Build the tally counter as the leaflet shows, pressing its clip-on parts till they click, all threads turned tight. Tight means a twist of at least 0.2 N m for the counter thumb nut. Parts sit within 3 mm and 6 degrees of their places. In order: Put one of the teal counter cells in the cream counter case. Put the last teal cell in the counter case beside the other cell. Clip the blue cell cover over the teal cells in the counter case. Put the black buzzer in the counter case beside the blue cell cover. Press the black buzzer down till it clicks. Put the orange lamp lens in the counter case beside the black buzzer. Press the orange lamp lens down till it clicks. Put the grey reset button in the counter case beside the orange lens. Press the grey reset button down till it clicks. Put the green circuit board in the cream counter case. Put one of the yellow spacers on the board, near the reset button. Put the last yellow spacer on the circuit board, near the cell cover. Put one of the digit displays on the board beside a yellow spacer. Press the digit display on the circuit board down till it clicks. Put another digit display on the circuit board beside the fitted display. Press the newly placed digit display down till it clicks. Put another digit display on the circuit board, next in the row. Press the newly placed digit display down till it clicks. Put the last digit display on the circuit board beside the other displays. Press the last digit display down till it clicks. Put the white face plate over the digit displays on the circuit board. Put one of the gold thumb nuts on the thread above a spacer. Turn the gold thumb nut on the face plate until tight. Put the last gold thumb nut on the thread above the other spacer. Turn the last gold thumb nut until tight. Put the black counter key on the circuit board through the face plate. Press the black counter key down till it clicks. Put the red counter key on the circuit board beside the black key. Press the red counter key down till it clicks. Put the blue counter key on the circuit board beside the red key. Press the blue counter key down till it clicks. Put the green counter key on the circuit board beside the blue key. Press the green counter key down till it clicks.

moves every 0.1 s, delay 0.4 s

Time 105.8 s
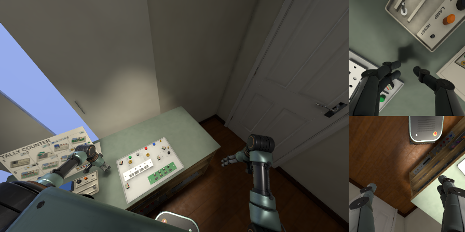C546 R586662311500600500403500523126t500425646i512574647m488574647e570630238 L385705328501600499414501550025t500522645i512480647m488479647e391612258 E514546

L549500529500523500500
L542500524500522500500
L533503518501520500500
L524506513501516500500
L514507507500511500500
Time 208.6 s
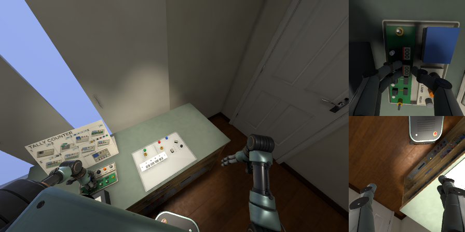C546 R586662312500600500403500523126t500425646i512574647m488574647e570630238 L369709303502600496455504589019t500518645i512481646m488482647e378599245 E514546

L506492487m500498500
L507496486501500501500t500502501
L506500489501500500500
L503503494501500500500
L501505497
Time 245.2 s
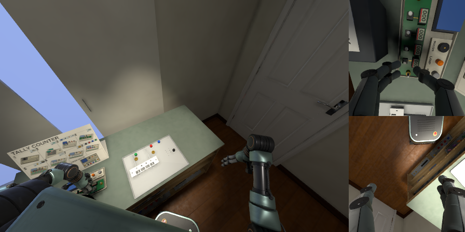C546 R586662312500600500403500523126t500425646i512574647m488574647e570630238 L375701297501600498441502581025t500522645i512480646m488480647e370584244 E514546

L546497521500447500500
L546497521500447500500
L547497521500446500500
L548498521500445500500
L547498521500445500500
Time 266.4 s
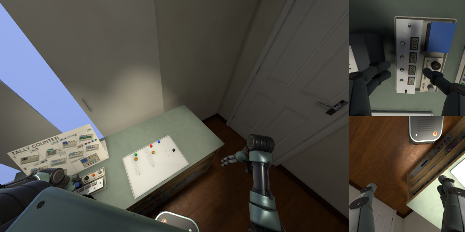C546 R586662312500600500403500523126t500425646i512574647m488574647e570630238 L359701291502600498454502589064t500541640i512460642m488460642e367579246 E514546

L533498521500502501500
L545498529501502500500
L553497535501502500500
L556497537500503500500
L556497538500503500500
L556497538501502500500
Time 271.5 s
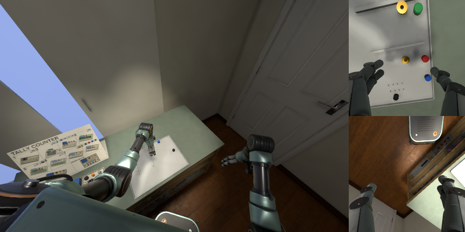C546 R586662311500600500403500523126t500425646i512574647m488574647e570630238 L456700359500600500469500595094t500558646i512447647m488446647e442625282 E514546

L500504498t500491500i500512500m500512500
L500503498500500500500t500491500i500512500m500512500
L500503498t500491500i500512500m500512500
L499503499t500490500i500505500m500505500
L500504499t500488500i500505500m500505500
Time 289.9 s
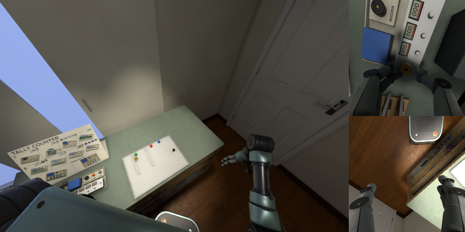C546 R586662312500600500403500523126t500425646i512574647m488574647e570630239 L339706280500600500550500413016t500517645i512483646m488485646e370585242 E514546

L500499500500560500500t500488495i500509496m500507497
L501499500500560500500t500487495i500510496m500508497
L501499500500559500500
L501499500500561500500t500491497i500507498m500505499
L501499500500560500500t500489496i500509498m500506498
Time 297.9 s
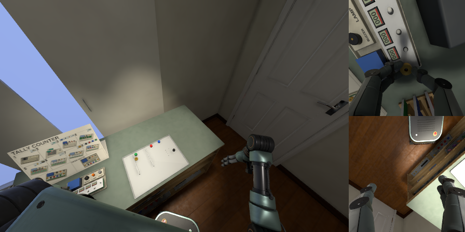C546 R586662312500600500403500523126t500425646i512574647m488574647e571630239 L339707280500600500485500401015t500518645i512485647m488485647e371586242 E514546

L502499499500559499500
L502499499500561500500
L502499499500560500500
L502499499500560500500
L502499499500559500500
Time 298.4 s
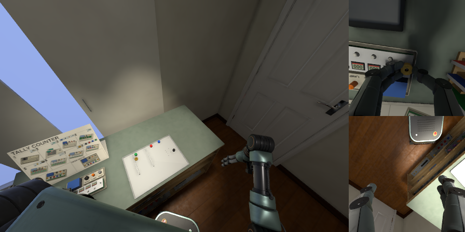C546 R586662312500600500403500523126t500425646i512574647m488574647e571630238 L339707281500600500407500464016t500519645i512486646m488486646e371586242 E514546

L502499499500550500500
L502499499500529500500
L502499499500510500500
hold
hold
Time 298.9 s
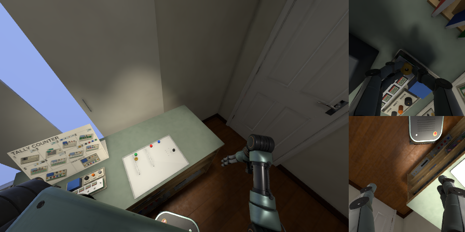C546 R586662312500600500403500523126t500425646i512574647m488574647e571630239 L339707281500600500422500563016t500518645i512485647m488486646e371586242 E514546

Lt500492497i500506498m500504498
L501498499500498500500t500499500i500501500m500501500
L501498499500496500500t500501500i500499500m500499500
L501498499500491500500t500502500i500498500m500498500
L501498499500472500500t500503500i500496500m500496500
L500498498500452500500t500505500i500493500m500493500
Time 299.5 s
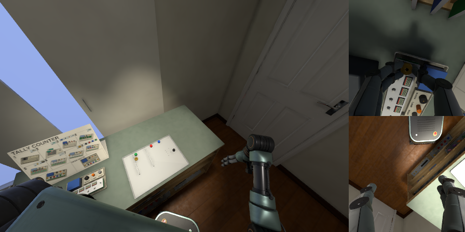C546 R586662312500600500403500523126t500425646i512574647m488574647e571630239 L339707281500600500434500575016t500519645i512485647m488486646e371586242 E514546

L500498498500441500500i500493499
L500499497500439500500t500502500i500496500
L501499498500438500500m500498500
L501499498500439500500
L501498498500439501500m500499500
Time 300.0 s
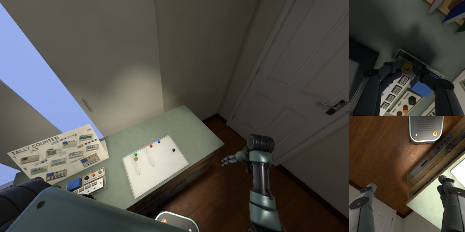C546 R586662312500600500403500523126t500425646i512574647m488574647e570630238 L339706281500600500407500536027t500524646i512479647m488480647e370586242 E514546

L501498498500440501500
L502499499500442500500
L502499499501442500500
L502499499501441500500
L501499499500442500500
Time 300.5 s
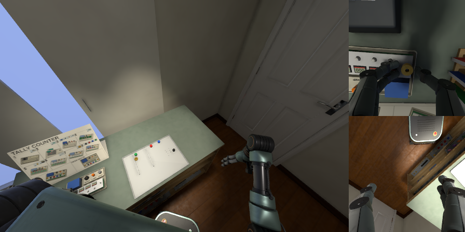C546 R586662312500600500403500523126t500425646i512574647m488574647e570630239 L339706280500600500425499434031t500525646i512476647m488477647e370585241 E514546

L501499499500442500500
L502499499500442500500
L502498500500442500500
L501499500500440500500
L501499500500440500500
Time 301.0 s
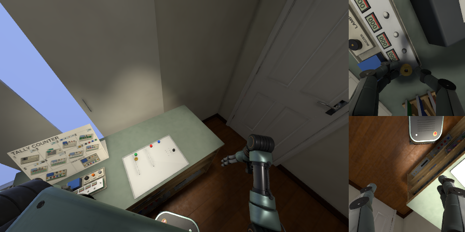C546 R586662312500600500403500523126t500425646i512574647m488574647e570630239 L340706280500600500519500402031t500525646i512476647m488477647e370585241 E514546

L501499499500440500500
L501498500500438500500
L500498500500439501500
L500499500500437501500
L500499500500438500500
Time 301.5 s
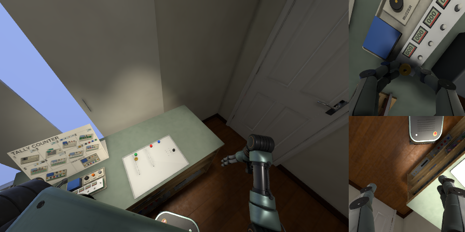C546 R586662312500600500403500523126t500425646i512574647m488574647e570630238 L340706280500600500594500467031t500525646i512476647m488477647e370585241 E514546

L500499500501438500500
L500499500500438501500
L500499499500437500500
L500499499500438500500
L500499498500449500500t500494500i500506500m500505500
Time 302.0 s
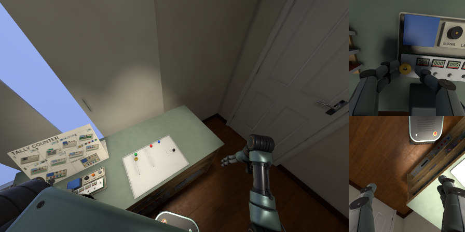C546 R586662312500600500403500523126t500425646i512574647m488574647e570630239 L340706281500600500574500567031t500525646i512476647m488477647e370586242 E514546

L500499498500470500500
L500499498500487500500t500494500i500506500m500505500
Lt500494500i500507500m500505500
Lt500499500i500504500m500505500
L501499499i500501499m500505500
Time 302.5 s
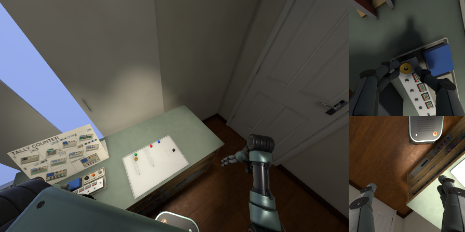C546 R586662312500600500403500523126t500425646i512574647m488574647e570630238 L340706281500600500484500599026t500522646i512479647m488479647e371586242 E514546

Lm500505500
Lt500499499m500506500
Lt500495498i500505498m500502499
L501499499500512500500t500490497i500509498m500505498
L501500499500535500500t500489496i500510497m500506497
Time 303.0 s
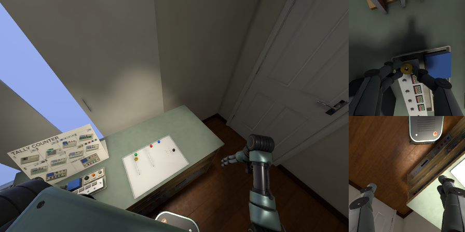C546 R586662312500600500403500523126t500425646i512574647m488574647e570630239 L339706281500600500478500598018t500519646i512482648m488486647e371586242 E514546

L501499498500553500500
L501499498501559500500m500507497
L501499498501561500500t500489496i500511497m500508497
L501499499501560500500
L501499499500559500500t500488496
L501499499500559500500i500511496
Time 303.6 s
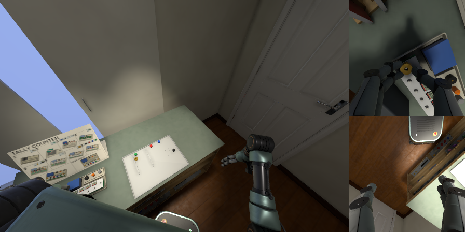C546 R586662312500600500403500523126t500425646i512574647m488574647e570630239 L340707281500600499529501596015t500518645i512483647m488487647e371586242 E514546

L501499499500560500500t500487495i500512496m500509496
L501499500500560500500
L501499500500560500500m500510496
L501499500501559500500
L501499500501559499500
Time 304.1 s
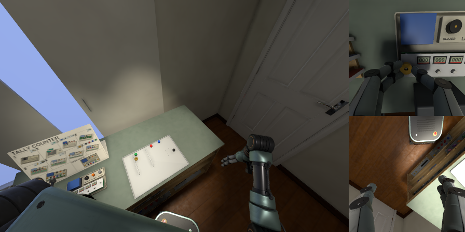C546 R586662312500600500403500523126t500425646i512574647m488574647e571630239 L340707280500600500598500521015t500517645i512483647m488487647e371586242 E514546

L502499500500560500500
L502499500500561500500
L502499500500560500500
L502499500500559500500
L503499500500560500500
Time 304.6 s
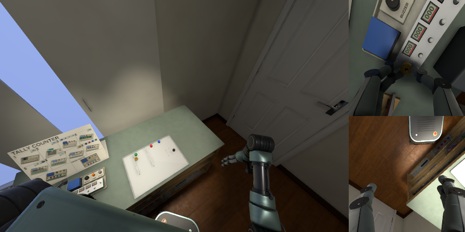C546 R586662312500600500403500523126t500425646i512574647m488574647e571630239 L339707280500600500567500425014t500517645i512483647m488487646e371586241 E514546

L503499500500560500500
L503499500499560499500
L503499499499559500500
L503499499500560500500
L503499499500560500500
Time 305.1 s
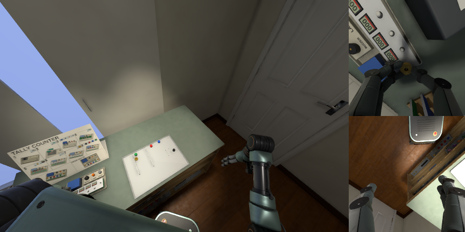C546 R586662312500600500403500523126t500425646i512574647m488574647e571630239 L339707280499600500467500406014t500517645i512484647m488487646e371586241 E514546

L503499498500561499500
L503499498500560500500
L502499498500560500500
L502499498500560500500
L502499498500553500500
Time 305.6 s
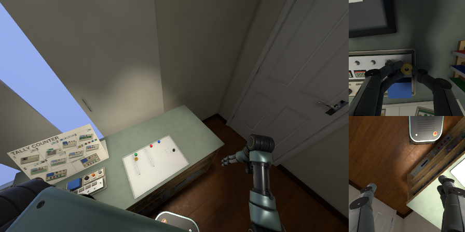C546 R586662312500600500403500523126t500425646i512574647m488574647e571630238 L339707281500600500402500482014t500518646i512484647m488488646e371586242 E514546

L502499498500531500500
hold
L501499498500502500500
hold
hold
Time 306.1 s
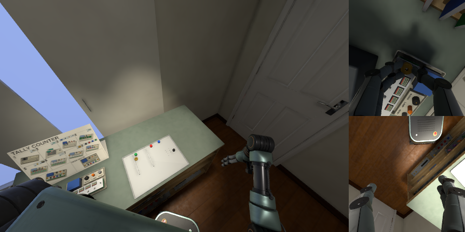C546 R586662312500600500403500523126t500425646i512574647m488574647e571630238 L339707281500600500430500572014t500518646i512484647m488488646e371586241 E514546

Lt500491497i500507498m500505498
L500499498500498500500t500498499i500502499m500501499
L500498498500496500500t500501500i500499500m500499500
L500498498500491500500t500502500i500498500m500498500
L500498498500473500500t500503500i500496500m500497500
L499498498500452500500t500505500i500494500m500493500
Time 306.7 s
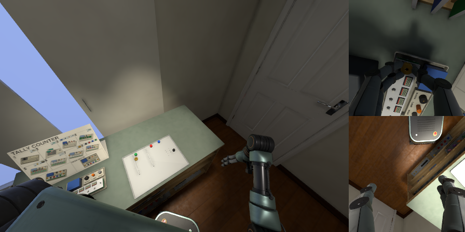C546 R586662312500600500403500523126t500425646i512574647m488574647e571630238 L339707281500600500434500575015t500518646i512484647m488488646e371586241 E514546

L500498499500442500500t500506500i500494500m500490500
L500498499500438500500t500504499m500493500
L501498499500438500500t500500499
L501499498500438500500i500500499
L502499498500438500500
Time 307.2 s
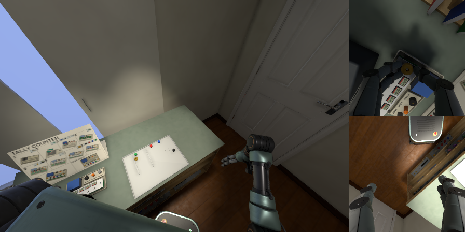C546 R586662312500600500403500523126t500425646i512574647m488574647e570630238 L339707280500600500407500536026t500524646i512479647m488482646e371586241 E514546

L502499498500440500500
L501498499500442500500
L501499499500441500500
L501499499500440501500
L502499499500440501500
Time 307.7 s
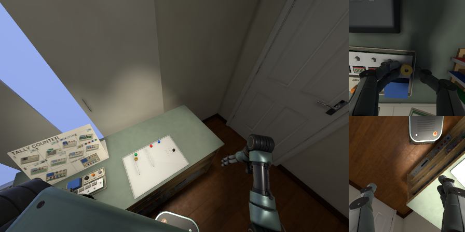C546 R586662312500600500403500523126t500425646i512574647m488574647e570630238 L339707280500600500425500434031t500525645i512477646m488477646e370586241 E514546

L502498500500441500500
L502499500501442500500
L501499500500441500500
L501499499500441500500
L501498500500440500500
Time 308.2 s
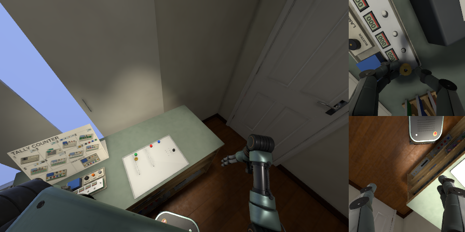C546 R586662312500600500403500523126t500425646i512574647m488574647e570630239 L340706280500600500518500402031t500525645i512477646m488477646e370585241 E514546

L501499500500439500500
L501499500500439500500
L501499499500439501500
L500498499500438501500
L500499500500439500500
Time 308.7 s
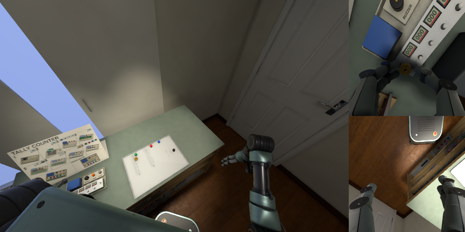C546 R586662312500600500403500523126t500425646i512574647m488574647e570630239 L340706280500600500594500467031t500525645i512477646m488477646e370586242 E514546

L500499500501438500500
L500499499500439500500
L499498499500438500500
L500499499500438500500
L500499499500449501500t500496500i500504500m500505500
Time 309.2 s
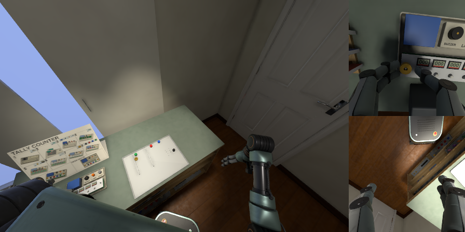C546 R586662312500600500403500523126t500425646i512574647m488574647e570630239 L340707281500600500573500568031t500525645i512477646m488477646e371586242 E514546

L500500499500470501500
L500500499500488500500t500496500i500504500m500505500
Lt500496500i500504500m500505500
L501500499t500496500i500504500m500505500
Lt500496500i500504500m500505500
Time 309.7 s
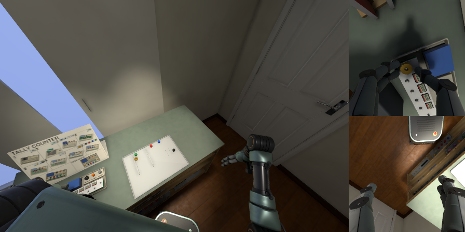C546 R586662312500600500403500523126t500425646i512574647m488574647e570630239 L339707281500600500484500599027t500523645i512479646m488479647e371586242 E514546

Lt500501500i500500501m500501500
Lt500496499i500503499m500503499
Lt500490496i500507497m500507497
L501500499500512500500t500480492i500515494m500514494
L502501499500533500500t500470484i500524489m500523489
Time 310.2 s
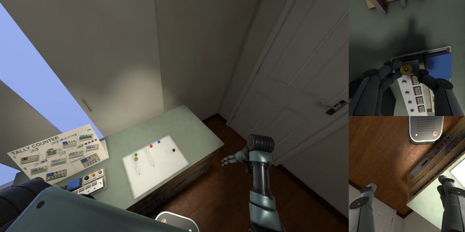C546 R586662312500600500403500523126t500425646i512574647m488574647e570630239 L339707281500600500478500598019t500520645i512482647m488484647e371587242 E514546

L502501499500549500500t500466479i500528486m500527486
L502500498500555500500i500529485m500527486
L502500498501556500500
L502500498501557500500t500468481i500529486
L502500498500556500500
L502500498500556500500
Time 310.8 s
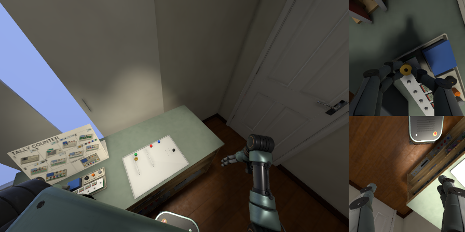C546 R586662312500600500403500523126t500425646i512574647m488574647e570630239 L339707281500600499527501596013t500515644i512484646m488486645e371588242 E514546

L502500499500556499500
L502500499500557499500
L502500499500544500500
L502499499501524500500
hold
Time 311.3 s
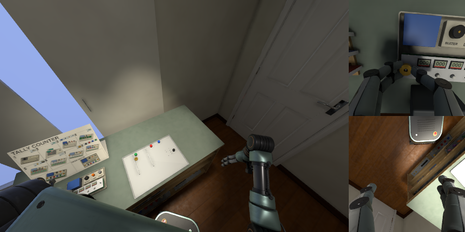C546 R586662312500600500403500523126t500425646i512574647m488574647e570630239 L340708281499600500595501530013t500515644i512484646m488486645e371587241 E514546

L502500500500501499500
hold
hold
hold
L502500499500523500500
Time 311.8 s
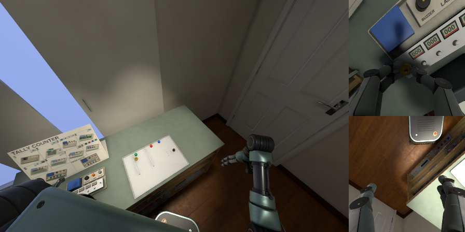C546 R586662312500600500403500523126t500425646i512574647m488574647e571630239 L340708280499600500598501480013t500515644i512484646m488486645e371587241 E514546

L502500499500547500500
L502500499500560499500
L502500499500560499500
L502500499500559499500
L502500499500557499500
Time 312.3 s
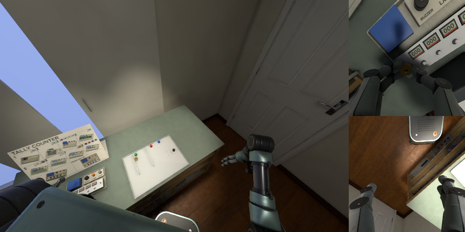C546 R586662312500600500403500523126t500425646i512574647m488574647e570630239 L340708280499600500592501460013t500515644i512484646m488486645e371587241 E514546

L502500499500540499500
L503500499500518500500
hold
hold
L503500499500519499500
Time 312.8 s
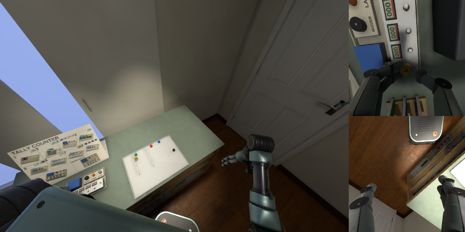C546 R586662312500600500403500523126t500425646i512574647m488574647e571630239 L339708280500600500514500401013t500515644i512485646m488486645e371587241 E514546

L502500499500538499500
L502500499500548500500
L503500499499550500500
L503500499499550500500
L502500499500547500500
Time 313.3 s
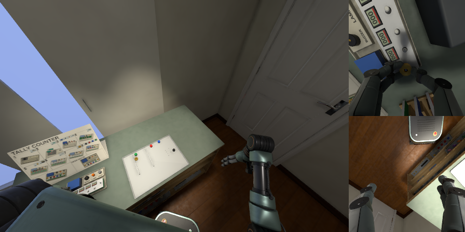C546 R586662312500600500403500523126t500425646i512574647m488574647e571630239 L339708280500600500489500401013t500515644i512485646m488486645e371587241 E514546

L503500499500530500500
hold
hold
hold
L503500499500521500500
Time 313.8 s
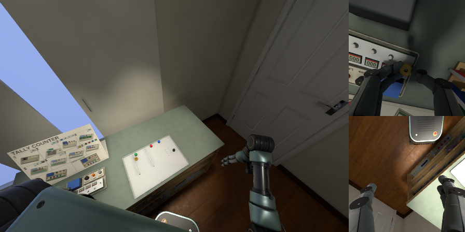C546 R586662312500600500403500523126t500425646i512574647m488574647e571630238 L339708280500600500419500441013t500515644i512485645m488486645e372587241 E514546

L503500499500539500500
L503500499500532500500
L503500498500514500500
hold
hold
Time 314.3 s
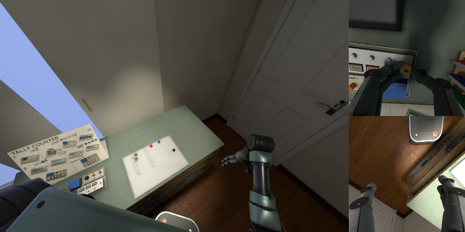C546 R586662312500600500403500523126t500425646i512574647m488574647e571630239 L339708281500600500408500460012t500516644i512485645m488487645e372587241 E514546

L503499498499521500500
L503499499499539500500
L503500499500532499500
L502499498500514500500
hold
